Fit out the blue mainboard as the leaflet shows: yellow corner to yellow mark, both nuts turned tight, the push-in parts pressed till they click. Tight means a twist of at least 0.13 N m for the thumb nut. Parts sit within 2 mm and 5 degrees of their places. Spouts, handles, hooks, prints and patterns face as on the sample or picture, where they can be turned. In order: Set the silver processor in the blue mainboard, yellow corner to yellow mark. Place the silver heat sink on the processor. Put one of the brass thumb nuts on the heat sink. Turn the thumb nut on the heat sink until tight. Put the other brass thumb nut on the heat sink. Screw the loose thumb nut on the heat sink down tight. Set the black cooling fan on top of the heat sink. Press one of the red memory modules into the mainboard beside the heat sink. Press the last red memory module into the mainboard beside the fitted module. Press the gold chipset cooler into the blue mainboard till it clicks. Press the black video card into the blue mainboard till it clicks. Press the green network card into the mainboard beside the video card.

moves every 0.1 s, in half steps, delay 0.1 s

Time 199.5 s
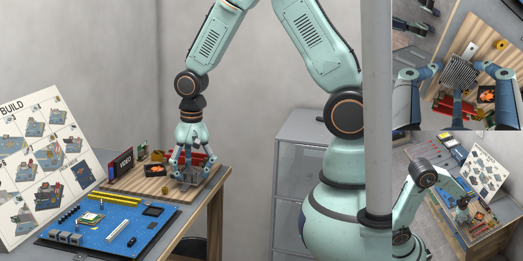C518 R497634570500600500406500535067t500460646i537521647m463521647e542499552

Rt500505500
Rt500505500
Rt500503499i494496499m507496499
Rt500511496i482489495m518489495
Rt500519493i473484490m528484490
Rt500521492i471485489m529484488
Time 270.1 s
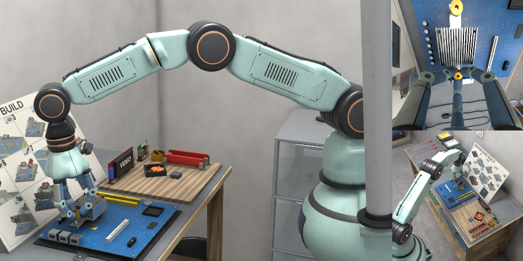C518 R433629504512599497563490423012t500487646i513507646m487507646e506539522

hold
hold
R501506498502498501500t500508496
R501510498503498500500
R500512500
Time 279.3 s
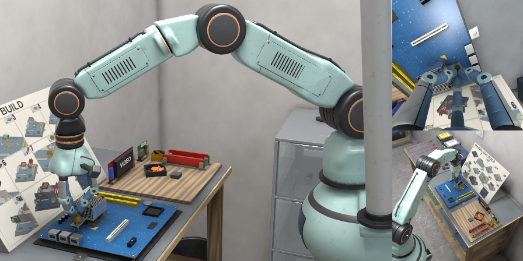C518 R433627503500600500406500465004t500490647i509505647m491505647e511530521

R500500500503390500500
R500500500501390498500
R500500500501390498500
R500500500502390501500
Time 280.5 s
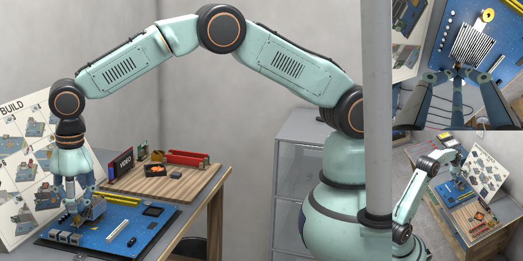C518 R433627503500600500594500467004t500490647i509505647m491505647e511530521

R500516500
R500518500
R500518500500508500500
R498518499500546500500
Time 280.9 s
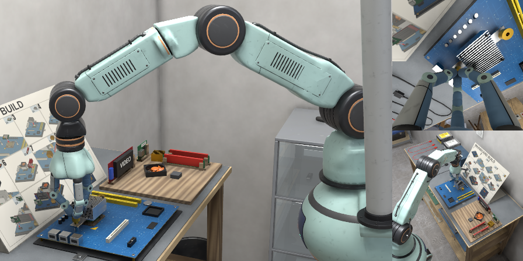C518 R433628503500600500600500496004t500490647i508505646m491505647e510530521

R498516499500586500500
R498516499498606499500m501500500
R498516499498612499500i501501502
R498516499498614499500
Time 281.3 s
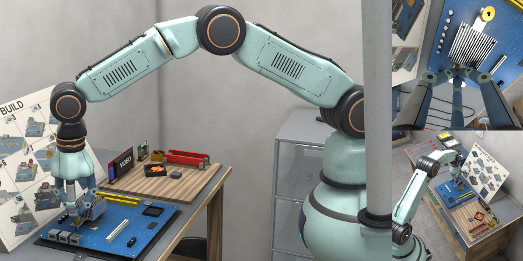C518 R433629503500600500585500447003t500490647i508504645m491504647e510531521

R498516499500612500500m502501499
R498516499500612500500i502502503
R497516500498612499500
R497516500497610500500
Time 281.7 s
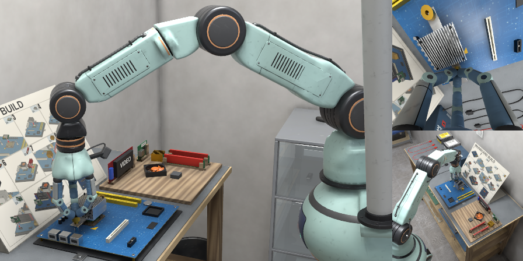C518 R433629503500600500518500402003t500490646i507503645m491504647e510531521

R499516502500612500500t500501500
R499516502500612500500i503504504m502500500
R499516502498612499500
R499516502498612499500i504504504
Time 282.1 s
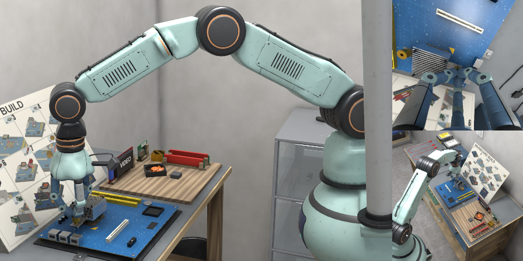C518 R433629503500600500450500413002t500490647i507503645m491506647e510531521

R500516503498612499500i504505504
R502516501500614500500i505505504m502499499
R502516501500612500500
R502516501498612499500i506506504
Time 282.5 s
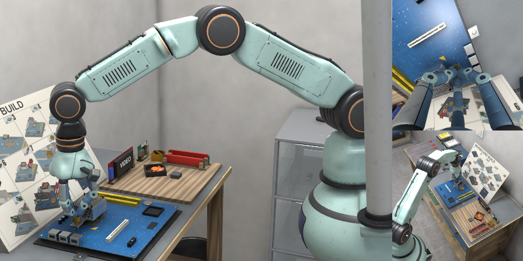C518 R433629503499600500401499487002t500491647i506503646m492506647e510530521

R502516501498612499500m502498499
R503516500500612497500
R501516498500612497500i507506505
R501516498498612499500i507506505m502497498
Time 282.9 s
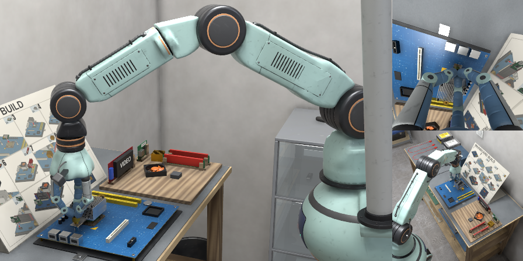C518 R433629503499600500423499564002t500491647i507504646m492506647e510530521

R501516498498612499500m502496498
R501516498498612499500i508507505m502495498
R501516498498612499500
R501516498498614499500m502494498
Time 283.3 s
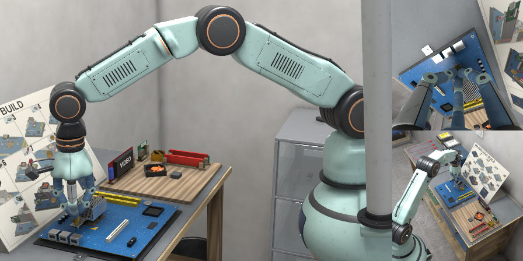C518 R433629503499600500493500600003t500491647i506504646m491507647e510531521

R501516498497612497500i509507505
R501516498497612497500m503494497
R501516498498606499500i509506504
R501506498500568500500m504496497
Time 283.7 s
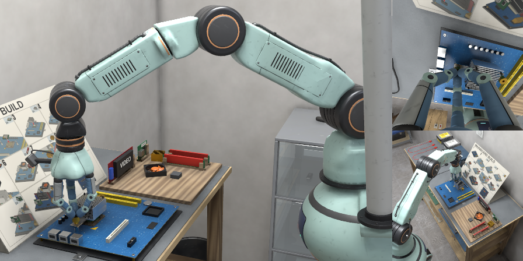C518 R433628503500600500569500573003t500491647i507505646m490505647e510531521

R501496498
R500490500m503498499
R500486503498502499500i503503502m500501501
Ri500501500m500502501
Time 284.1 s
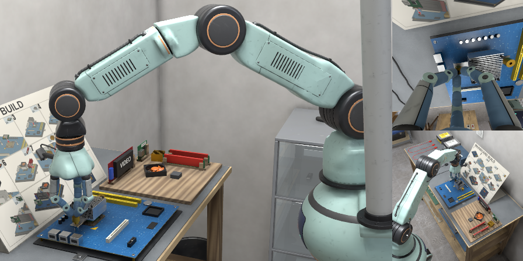C518 R433627503500600500587500550006t500491647i513509649m492502645e511530521

R500498500i496497498m500502501
Ri495496497
Ri495496497
hold
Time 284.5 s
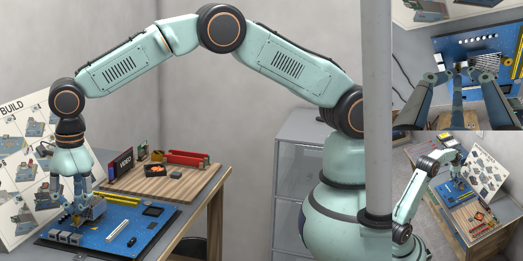C518 R433626503500600500587500549005t500491647i511507648m492504647e511529521

R500502500
R501504498500492500500
R501504498502454501500
R500502500502414501500
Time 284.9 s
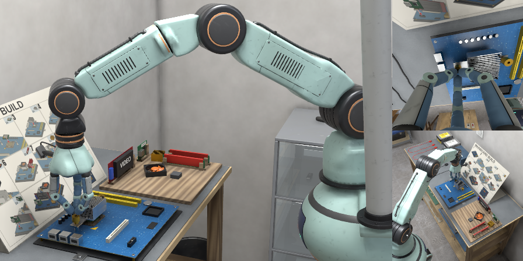C518 R433627503500600500586500551003t500491647i509505647m492505647e511530521

R500500500501396498500
R500500500501390498500
R498500499500390500500
R500500500502390501500
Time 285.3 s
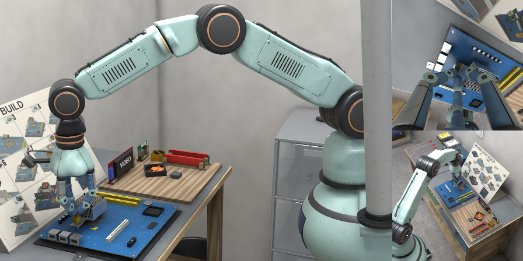C518 R433627503500600500532500595003t500491647i509505647m492505647e511530521

R500500500502390501500
R500500500501390498500
R500500500501392498500
R500502500500392500500
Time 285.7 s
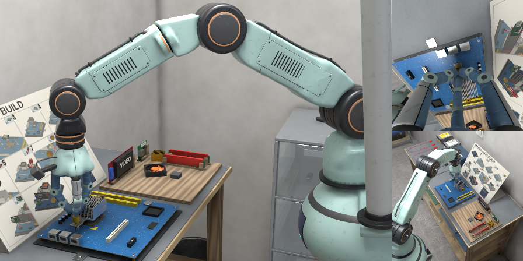C518 R433627503500600500452500588003t500491647i509505647m492505647e511530521

R500500500500390500500
R500500500503390500500
R500500500503390500500
R500500500501392498500
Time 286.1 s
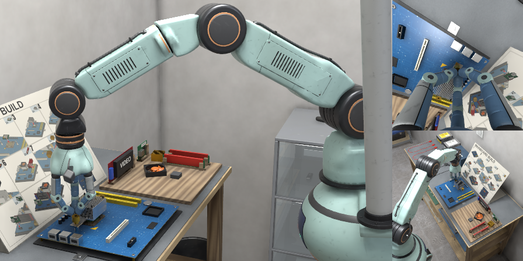C518 R433627503500600500403500525003t500491647i509505647m492505647e511530521

R500500500500390500500
R500500500500390500500
R500500500503390500500
R500502500503390500500
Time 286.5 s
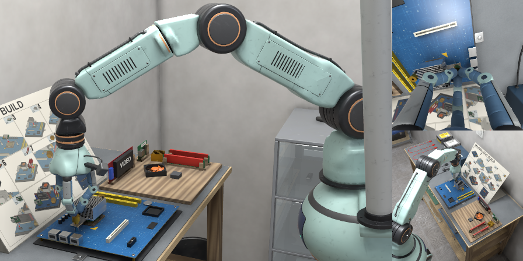C518 R433627503500600500415500447003t500491647i509505647m492505647e511529521

R500500500501390498500
R500500500500390500500
R500500500500390500500
R500500500503392500500
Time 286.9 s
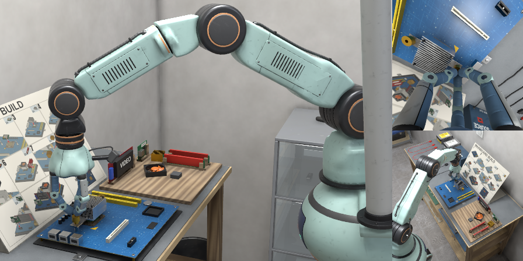C518 R433627503500600500482500402003t500491647i509505647m492505647e511530521

R500500500503390500500
R500500500500390500500
R500500500500390500500
R500500500502390501500
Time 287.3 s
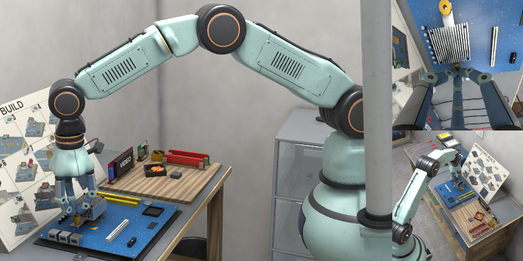C518 R433627503500600500559500419003t500491647i508505647m492505647e511530521

R500500500502390501500
R500502500503398500500
R500508500501436498500
R500516500500476500500
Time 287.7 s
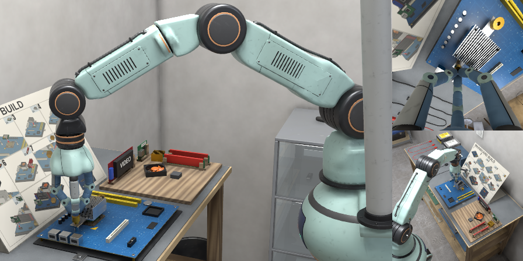C518 R433627503500600500599500485003t500491647i508505647m492505647e511530521

R500518500
R500516500500508500500
R498518499500546500500m500500499
R498516499498586499500
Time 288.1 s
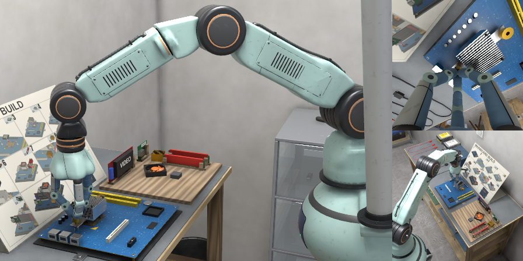C518 R433629503500600500600500494002t500491647i508505645m492504647e510531521

R498516499498606499500t500499500i501500502
R498516499498612499500
R498516499499612502500
R498516499499612502500i501501503
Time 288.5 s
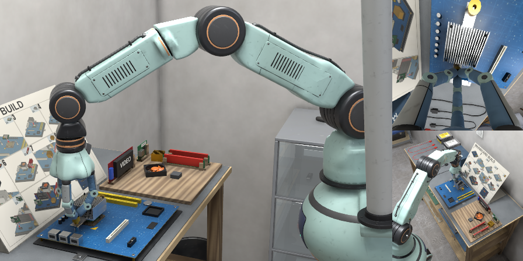C518 R433629503500600500572500431003t500491646i507504645m491504646e510531521

R498516499498612499500t500501500i501501502m501500500
R497516500498612499500t500505498i496498499m506497497
R499516502498612499500t500509495i492496495m511494493
R499516502498612499500
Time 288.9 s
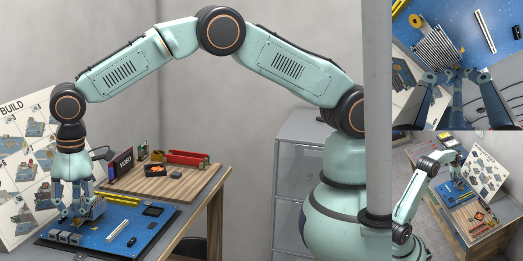C518 R433629503500600500499500400002t500490647i507503645m492505646e510531521

R500514500498612499500t500508496m510493494
R501514498500612500500t500509496i492496495m511491493
R503514497499612502500t500513493i487493491m515488489
R503514497497612500500
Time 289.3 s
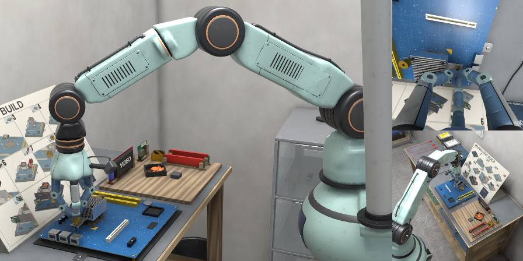C518 R433629503500600501426500433000t500491645i505503644m494507646e510531521

R501514496496612499500
R501514496498612499500
R501514496498612499500
R499514494497612500500m516488489
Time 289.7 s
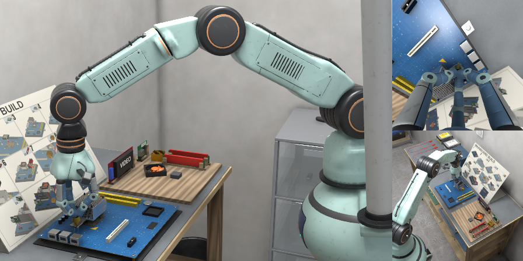C518 R433629504499600500400499498000t500492645i504502643m494507646e510531521

R499514494497614500500
R498514496497614500500
R498514496497612500500i488494492m514488489
R498514496497612500500t500512494i489494493m512487489
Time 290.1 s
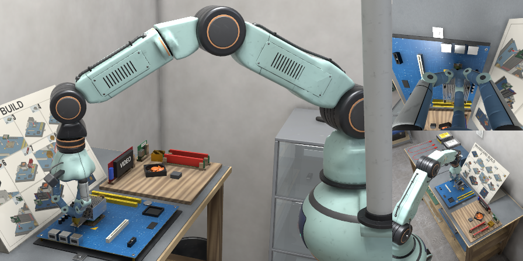C518 R433629504500600501437499578000t500492646i505502643m495509646e510531521

R498514496496614502500t500511494i491496494m510486490
R500514497495614503500t500509495i492496495m506485492
R500512497496612502500t500508496i493497496m504485494
R498512499497614500500
